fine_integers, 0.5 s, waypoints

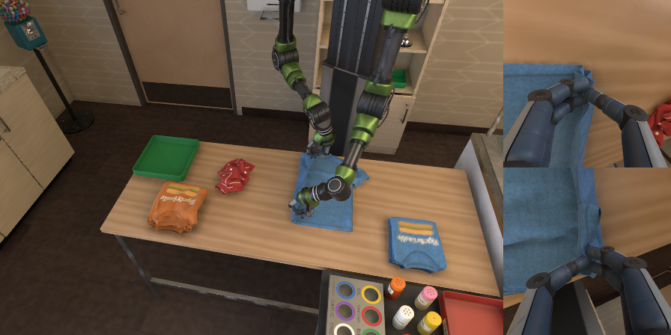R 237 49 89, 15 -28 -95, 35 -88 32, 0, tips 0 -4 140, 12 6 144, -12 7 144. L 523 160 45, 16 -31 -94, 44 -83 35, 0, tips 0 4 140, 12 -6 144, -12 -5 144. Base. Camera 1213 594 1190, -49 -48 -73, -65 76 -6
23689,4929,8948,27771,5371,1311,0,0,-419,14048,1151,607,14397,-1152,663,14391,52314,16010,4479,27128,6724,1177,0,0,390,14038,1151,-597,14382,-1152,-517,14377,0,0,0

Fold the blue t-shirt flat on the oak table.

22109,7879,6030,27210,3693,2007,0,0,1509,12881,1151,-1169,13469,-1151,-1092,13549,51795,16992,3470,26065,6459,1473,0,0,-1583,12832,1152,1183,13454,-1151,1138,13530,0,-8,-5
